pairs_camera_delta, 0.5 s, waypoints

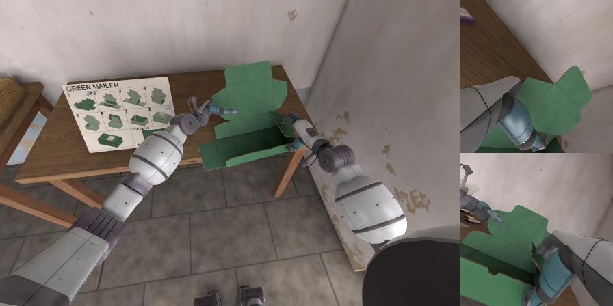R 249 -80 844, -28 6 96, -16 -99 1, 100, tips 22 -2 153, 30 118 154, 6 118 154. L 7 -209 887, 97 -9 24, 25 52 -81, 70, tips 21 -13 153, 29 -103 154, 6 -103 154. Base. Camera 744, 0 -57 -82

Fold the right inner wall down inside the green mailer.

R: position x=-4 y=+0 z=+7 rotation rx=-4.4 ry=-1.7 rz=-6.3 grip=-5 thumb thumb_x=+0 thumb_y=+4 thumb_z=+0 index index_x=+0 index_y=-1 index_z=+0 middle middle_x=-1 middle_y=-2 middle_z=+0 | L: position x=+2 y=+12 z=-3 rotation rx=-0.7 ry=-3.6 rz=-7.4 grip=-1 index index_x=+0 index_y=+0 index_z=+0 middle middle_x=+0 middle_y=+0 middle_z=+0 | base forward=+0 left=+0 turn_left=+0.0
